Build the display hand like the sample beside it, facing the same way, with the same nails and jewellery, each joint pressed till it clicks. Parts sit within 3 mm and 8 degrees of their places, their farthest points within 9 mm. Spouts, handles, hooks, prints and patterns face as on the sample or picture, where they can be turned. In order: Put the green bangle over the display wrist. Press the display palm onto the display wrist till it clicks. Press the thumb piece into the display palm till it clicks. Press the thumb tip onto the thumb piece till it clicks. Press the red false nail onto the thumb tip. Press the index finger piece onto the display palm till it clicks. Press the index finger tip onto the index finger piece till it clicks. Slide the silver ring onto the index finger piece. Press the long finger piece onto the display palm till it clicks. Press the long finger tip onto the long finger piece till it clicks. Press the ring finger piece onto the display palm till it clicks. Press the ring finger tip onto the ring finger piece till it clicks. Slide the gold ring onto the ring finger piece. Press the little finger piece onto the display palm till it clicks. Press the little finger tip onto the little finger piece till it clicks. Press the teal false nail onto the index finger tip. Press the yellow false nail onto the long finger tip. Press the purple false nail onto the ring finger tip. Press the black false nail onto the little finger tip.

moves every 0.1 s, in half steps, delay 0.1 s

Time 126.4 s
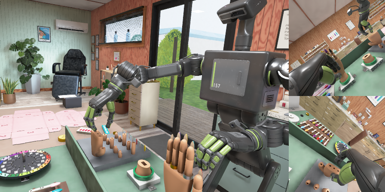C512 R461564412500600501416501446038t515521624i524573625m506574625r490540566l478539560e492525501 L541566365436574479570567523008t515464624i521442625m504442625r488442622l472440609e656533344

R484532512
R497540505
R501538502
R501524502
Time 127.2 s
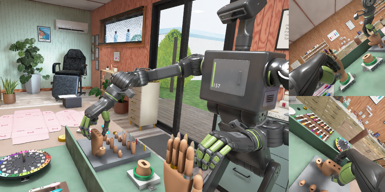C512 R459573413500600501415500447039t515520624i524574625m506574625r490540566l478539560e493529503 L541567365436574479570567523008t515464624i521442625m504442625r488442622l472440609e656533344

hold
R504498501
R504498499t500505500i500498500m500497499r500500499l501500499
R506498500500498500500t500501500m500498500r500500501l501500500
R506498500t500505500i500498500m500497500r500500499l500500499
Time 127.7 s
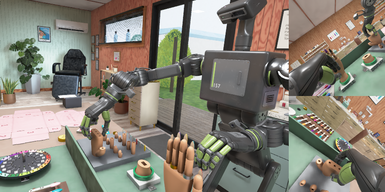C512 R460573413500600501416500446035t515522624i524573625m506573625r490540566l479539559e493528503 L541567365436574479570567523008t515464624i521442625m504442625r488442622l472440609e656533344

Rt500499500m500500501r500500501l500500501
hold
Rm500501500
Ri500501500
Rt500504500i500496500m500494499r500500499l500500499
hold
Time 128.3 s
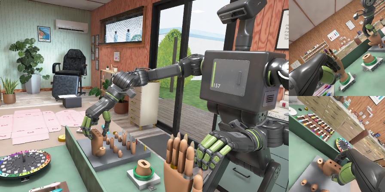C512 R460573413500600501416500446035t515522624i524571625m506572625r490540567l479539560e493529503 L541567365436574479570567523008t515464624i521442625m504442625r488442622l472440609e656533344

Rm500495500
Rt500503500i500496500m500496500
Rt500503500i500496500m500498500
Rt500500501i500496500m500501500
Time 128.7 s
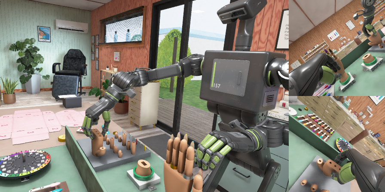C512 R460573413500600501416500446025t515526624i524567625m507566625r490540566l478539559e493529503 L541567365436574479570567523008t515464624i521442625m504442625r488442622l472440609e656533344

Rt500505499i500498500m500497499
Rt501518495i499493498m499491497r500500498l500501498
R501498502t503530489i498487495m499485494r500500497l501500497
Rt504532487i498484494m499484493r500500497l501501497
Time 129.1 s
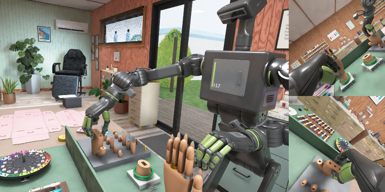C512 R460573413500600501416500446022t515528624i524565625m506565625r490540565l478539559e493528503 L541567365436574479570567523008t515464624i521442625m504442625r488442622l472440609e656533344

R501494502t504532487i498483494m499483493r500500497l501501498
R501484502r500500497l501501498
R502470501r500500497l500500498
R504456499i497484495r500500497l500500498
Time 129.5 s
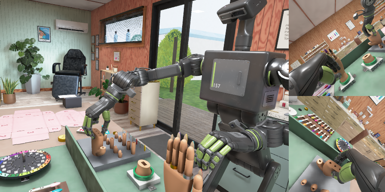C512 R460572413500600501416501446020t515529624i524564625m506564625r490540561l479540555e493528503 L541567365436574479570567523008t515464624i521442625m504442625r488442622l472440609e656533344

R512448495
R529456485r500501498l500501498
R546470475
R566476462
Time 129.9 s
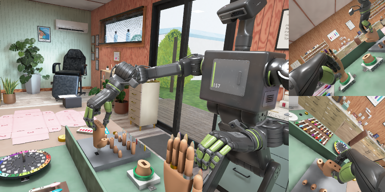C512 R463564411500600500416500446020t515529624i523564625m505564625r490540558l479541553e492525501 L541566365436574479570567523008t515464624i521442625m504442625r488442622l472440609e656533344

R581476451t503532487r500501498l500501499
R590476447500502500500e507492442
R592474448e509486434
R592474448i498484494r499502499
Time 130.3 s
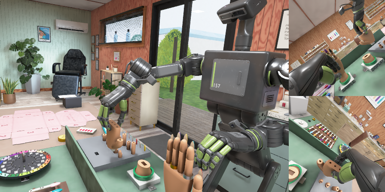C512 R479559401500600501416500446020t515529624i523564625m505564625r490542556l478542551e493524491 L541566365436574479570567523008t515464624i521442625m504442625r488442622l472440609e656533344

R590476449501500498500
R580478455
R564484463
R546498475
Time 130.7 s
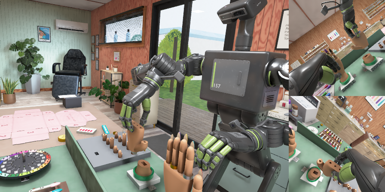C512 R498554390500600501415501447020t515529624i523564625m505564625r490543556l478542551e497522477 L541567365436574479570567523008t515464624i521442625m504442625r488442622l472440609e656533344

R528512487
R514520495
R506518502
R501510502
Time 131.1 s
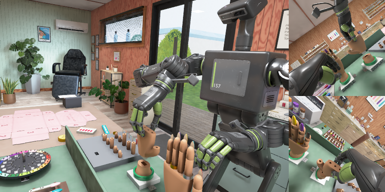C512 R505556386500600501415501447020t515529624i523564625m505564625r490543556l478542551e500524471 L541567365436574479570567523008t515464624i521442625m504442625r488442622l472440609e656533344

hold
hold
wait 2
R499500504
R499502504500498500500
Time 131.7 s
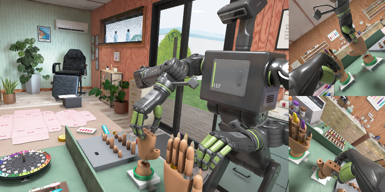C512 R505558386500600501415501447020t515529624i523564625m505564625r490543556l478542551e500525471 L541567365436574479570567523008t515464624i521442625m504442625r488442622l472440609e656533344

R499504504t502532487m500484493
R501502502498498499500e497494505
R501500502498498499500e497494505
Re499500502
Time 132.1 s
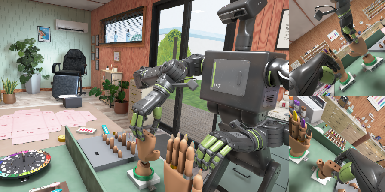C512 R505559386500600501416501446020t515529624i523564625m506564625r490543556l478542551e500525472 L541567365436574479570567523008t515464624i521442625m504442625r488442622l472440609e656533344

hold
hold
hold
R499498502
R499500502501502498500
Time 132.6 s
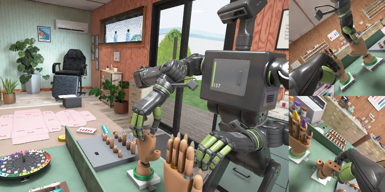C512 R505559386501600500416501445020t515529624i523564625m506564625r490543556l478542551e499525472 L541567365436574479570567523008t515464624i521442625m504442625r488442622l472440609e656533344

R499500502501504498500
R499500504
R501504504
R501508502
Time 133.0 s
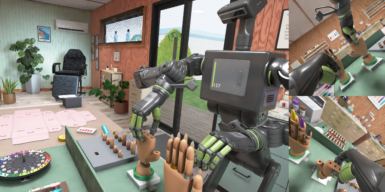C512 R504560386501600501415502447020t515529624i523564625m506564625r490543556l478542551e500525472 L541567365436574479570567523008t515464624i521442625m504442625r488442622l472440609e656533344

hold
hold
hold
R501502504
R501510504
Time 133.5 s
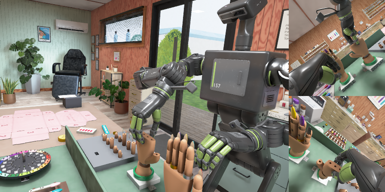C512 R504561386501600501415502447020t514529624i523564625m506564625r490543556l478542551e500526472 L541567365436574479570567523008t515464624i521442625m504442625r488442622l472440609e656533344

R501516504
R501520504
R500524506
R502530509
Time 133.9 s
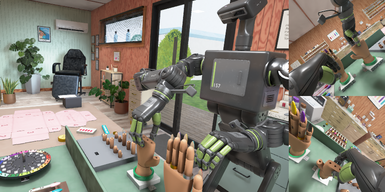C512 R505564386501600500415501447020t514529624i523564625m506564625r490543556l478542551e500527472 L541567365436574479570567523008t515464624i521442625m504442625r488442622l472440609e656533344

R502538509
R502544509t504532487
hold
R498500499500500500500
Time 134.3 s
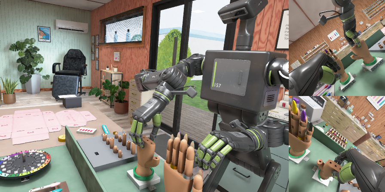C512 R505565386500600498415499447020t515529624i523564625m506565625r490543556l478542551e500529473 L542566365436574479570567523008t515464624i521442625m504442625r488442622l472440609e655533344

hold
hold
hold
hold
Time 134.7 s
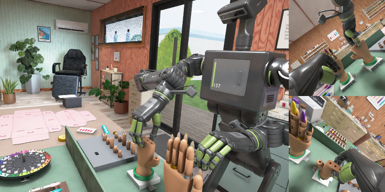C512 R504564386500600498415499447020t514528624i523564625m506564625r490543556l478542551e500528473 L541567365436574479570567523008t515464624i521442625m504442625r488442622l472440609e655533344

R499502502
R499500504
R499498504
R499500504t502519495i499492498m500491497
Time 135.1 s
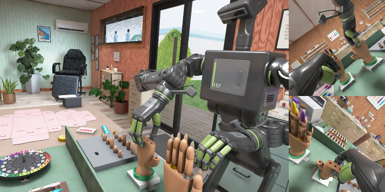C512 R504564386500600498415500447020t515528624i523564625m506564625r490543556l478542551e500528473 L541567365436574479570567523008t515464624i521442625m504442625r488442622l472440609e656533344

Rt500502500i500499500m500499500
Rt500498500i500502500m500502500
Rt500497500i500504500m500504500
Rt500493500i500508500m500508500r500499502l500499501
Rt500493500m500507500r500498504l500498503
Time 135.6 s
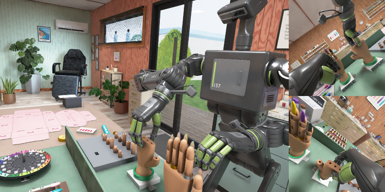C512 R504564386500600498415499447026t515525624i524566625m506566625r490543556l478542551e500528473 L541567365436574479570567523008t515464624i521442625m504442625r488442622l472440609e656533344

Rt500496500i500504500m500504500r501497505l501498506
Rr500499506l500499504
Rt500501500l500500502
Rr500500504l500500502
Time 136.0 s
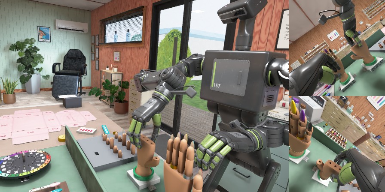C512 R504565386500600498415499447038t514520624i524573625m506573625r490540561l478540556e500529473 L541567365436574479570567523008t515464624i521442625m504442625r488442622l472440609e656533344

R501494502r500500502
R501488502r500500502
R501476502r500500501l501500501
R501464502
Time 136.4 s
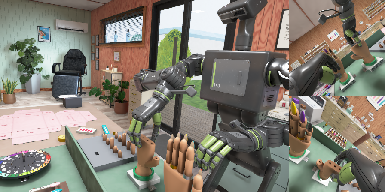C512 R504564386500600498415499447037t515521624i524573625m506573625r490541565l478540558e500528473 L541567365436574479570567523008t515464624i521442625m504442625r488442622l472440609e656533344

R501460502
R501470504l500499501
R499480504
hold
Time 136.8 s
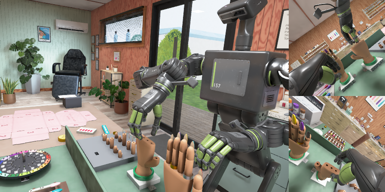C512 R504557386500600498415499447037t515521624i524573625m506573625r490540566l479539559e500525472 L541567365436574479570567523008t515464624i521442625m504442625r488442622l472440609e656533344

hold
hold
Ri500501500
Rt500493501i499509502m499493497
R501498502t500482502i496519502m499480481
